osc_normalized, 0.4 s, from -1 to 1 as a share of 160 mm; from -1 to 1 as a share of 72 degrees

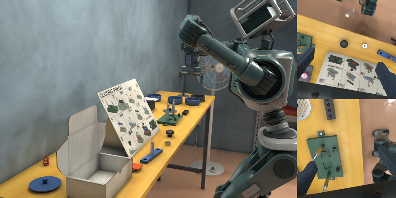R 387 -369 194, -1 0 -100, -100 -3 1, 110. L 353 -23 354, 0 0 -100, 0 100 0, 110. Base. Camera 157 1503 544, 24 -94 -22, -97 -26 3

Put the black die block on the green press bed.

[0.000, 0.000, 0.000, 0.000, 0.000, 0.000, -1.00, 0.000, 0.000, 0.000, 0.000, 0.000, 0.000, -1.00, 0.419, -0.051, -0.063]
